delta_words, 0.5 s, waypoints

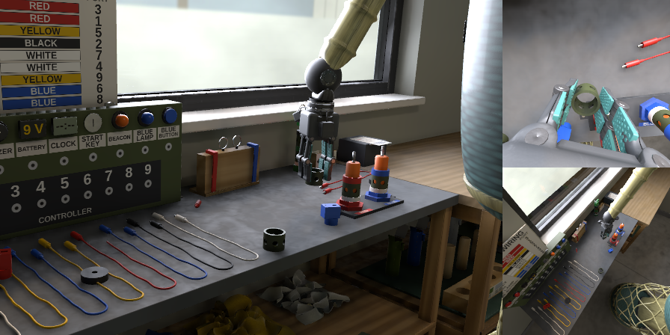R 170 339 1330, -1 100 0, 94 1 34, 40. Base. Camera 423, 1 24 97, 100 -5 0

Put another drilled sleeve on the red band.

R right 55 up 102 near 24 ccw 15 tipright 1 close 40 B500500500
